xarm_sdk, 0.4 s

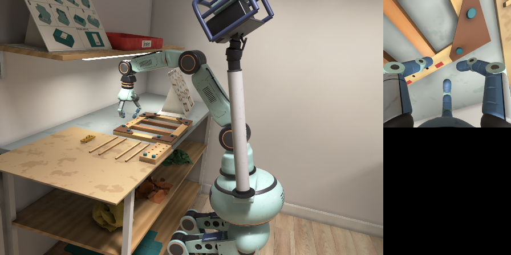R 550 -79 69, 0 0 -100, 88 47 0, 47, tips 0 -39 142, 24 14 133, -24 14 133. Base. Camera -142 1296 534, 23 -92 -31, -95 -27 12
arm.set_servo_cartesian([550.1, -79.2, 69.3, -179.9, -0.1, 118.2])
arm.set_gripper_position(284)
arm.move_thumb(0.0, -39.3, 141.5)
arm.move_index(24.3, 14.0, 133.4)
arm.move_middle(-24.1, 13.9, 133.2)
base.move(0.0, 0.0, 0.0)

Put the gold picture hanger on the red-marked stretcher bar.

arm.set_servo_cartesian([570.7, 20.7, 67.3, -180.0, -0.3, 106.9])
arm.set_gripper_position(155)
arm.move_thumb(0.0, -24.5, 132.4)
arm.move_index(16.6, 9.6, 133.0)
arm.move_middle(-16.8, 9.5, 132.8)
base.move(0.0, 0.1, 0.0)
